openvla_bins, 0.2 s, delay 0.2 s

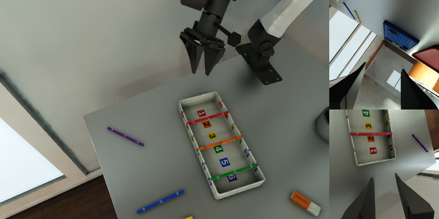R 104 -109 658, -30 84 45, -86 -4 -51, 46. L 310 305 316, -89 32 31, 28 94 -18, 75. Camera 584, -4 -57 -82

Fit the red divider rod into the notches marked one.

132 139 126 156 91 102 117 128 128 128 128 128 128 255
